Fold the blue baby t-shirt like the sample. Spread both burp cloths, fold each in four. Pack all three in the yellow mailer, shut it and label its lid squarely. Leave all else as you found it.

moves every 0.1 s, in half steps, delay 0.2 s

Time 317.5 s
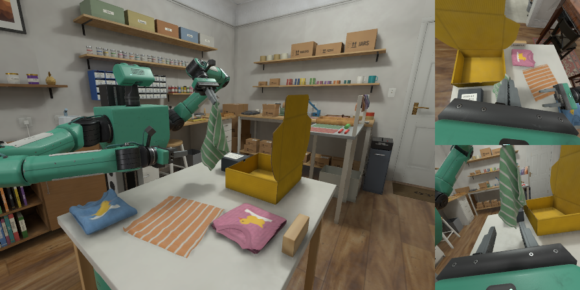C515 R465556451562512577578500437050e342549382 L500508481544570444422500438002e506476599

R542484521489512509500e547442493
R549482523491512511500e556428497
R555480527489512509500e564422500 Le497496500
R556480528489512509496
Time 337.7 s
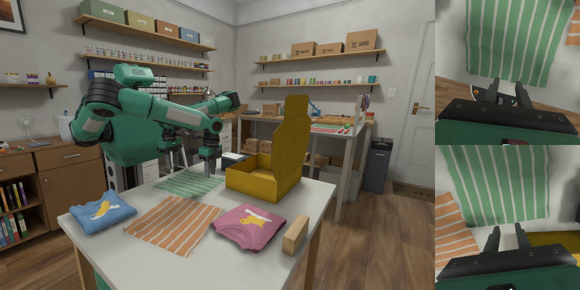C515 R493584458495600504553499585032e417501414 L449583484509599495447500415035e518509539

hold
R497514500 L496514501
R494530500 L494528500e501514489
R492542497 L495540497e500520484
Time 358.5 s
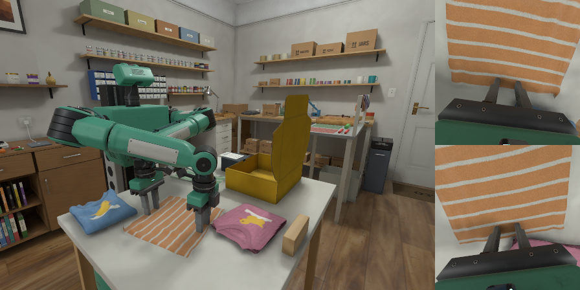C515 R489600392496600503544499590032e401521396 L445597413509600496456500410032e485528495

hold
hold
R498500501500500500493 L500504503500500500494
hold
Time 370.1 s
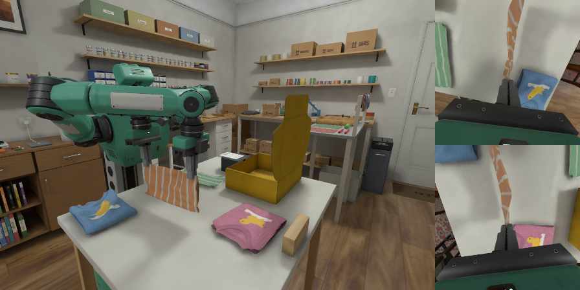C515 R481561398495600503556500583002e391501397 L440559425508599494444500417002e488503505

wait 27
R515498527 L516500528
R533498553 L533500553e543492540
R550500579 L551498577500500500500e560490559
R557500591 L557498591e567494571
R560500596 L561500595e570498580
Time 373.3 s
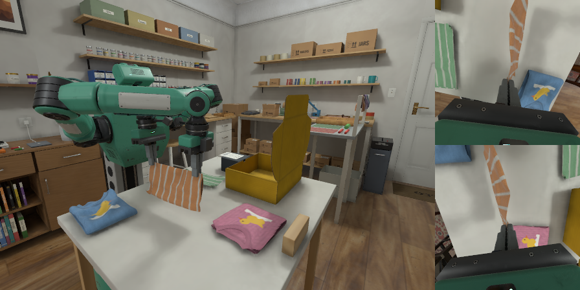C515 R486561404495600503556500583002e394501399 L445560432508599494444499417002e493502509

R561500598 L561500595e566500585
R557500591 L557500591e559504584
R550502579 L551500580e549506574
R537502558 L537502561e536508556
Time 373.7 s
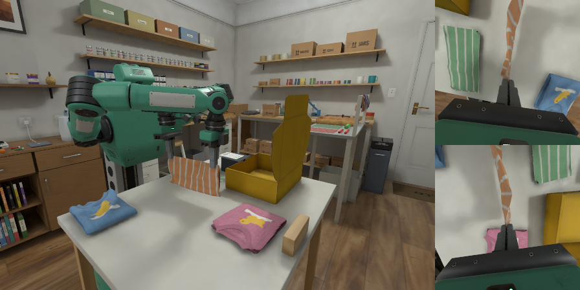C515 R499562424495600503556500583002e408500407 L458560451508599493444499417002e507500526

R524504540502500499500 L524504540e523508538
R507508515 L507510515e509510511
R496514498 L496516498e502510493
R490522488 L490524488e498512483
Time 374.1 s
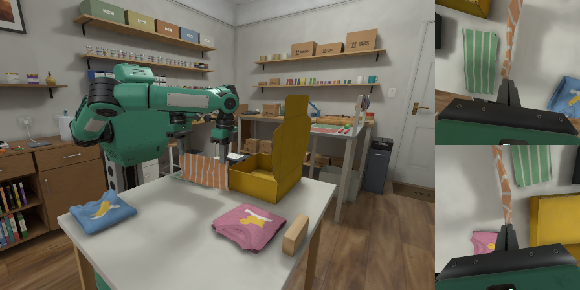C515 R506563435495600504556500583002e417501415 L465561462508599494444499417002e515501539

R486530483502500499500 L487528485502500499500
R483532478507500496500 L483530478507500496500
R478532472513500491500 L478532472513500491500
R473536463516500488500e455530451 L473538465516500488500
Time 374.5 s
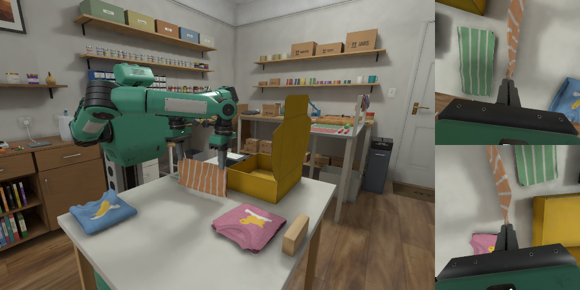C515 R504568432496600505556498583002e416503413 L463566460509599495444501417002e515503537

R470538460518500487500 L472538461515500487500
R470540460518500487500 L470540460518500487500
R472544458521500487500 L469542458518502487500e438518419
R470544457521500487500 L469546458519502486500e433522420
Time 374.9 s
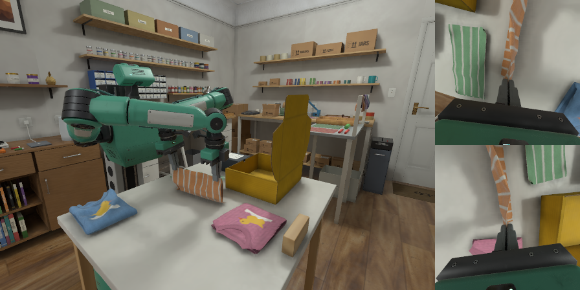C515 R499576425504599517555484582002e407509403 L458574452517598507445515418002e506505522

R470542457521500487500 L472544458519500486500e432528424
R470540460516500488500 L470540460516500488500e434532433
R470538460513500491500 L470536460511500491500
R472534461510500494500 L472534461509500492500
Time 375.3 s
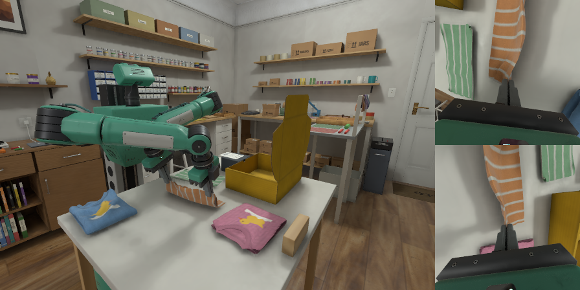C515 R493586415513594531553467578002e395519393 L452584442526594522447533422002e492510505

R473532463510500494500 L473532463509500492500
R478526469511500491500 L477526470509500492500
R483518478509500492500 L483518478509502492500
R490510488506500495500 L491510489
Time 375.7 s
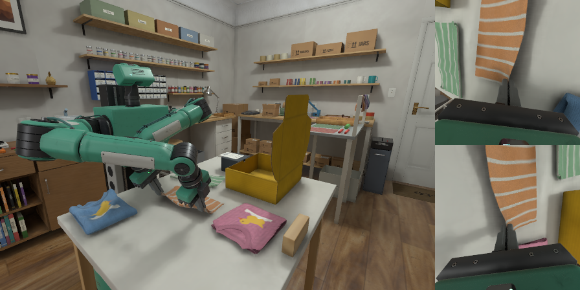C515 R487594406518590539551458575002e386527388 L446592433531590529449542425002e479517494

L497502500502500499500
hold
L500498503
hold
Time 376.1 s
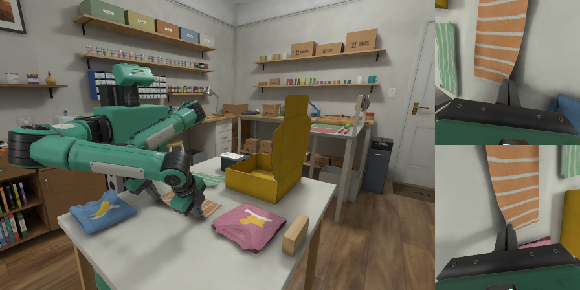C515 R485596404522588542549453573002e382531386 L444594431534588532450546426002e473521490

hold
hold
R500496503500500500510 L500498503500500500510
R500496503500500500508 L500498503500500500508
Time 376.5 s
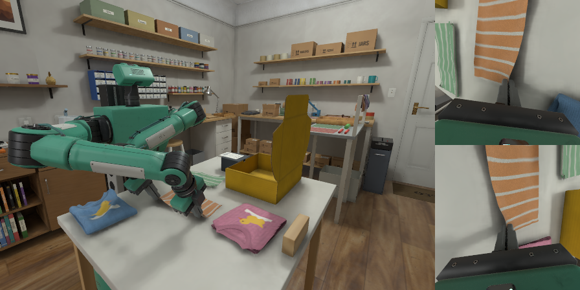C515 R485596404521588542549453573002e382531386 L444594431534588532450546426002e473521490

hold
hold
R500498503500500500510 L500498503500500500510
hold
